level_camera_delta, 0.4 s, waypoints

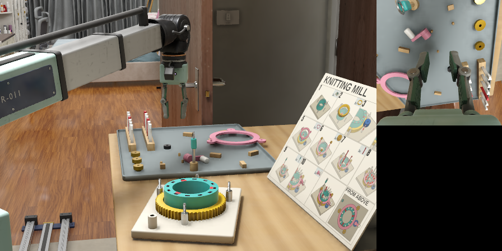R -40 334 1472, 0 100 -1, -100 0 6, 34. Base. Camera 479, 0 24 97, 100 1 0

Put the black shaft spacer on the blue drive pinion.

R478517608501496500500 B500500500
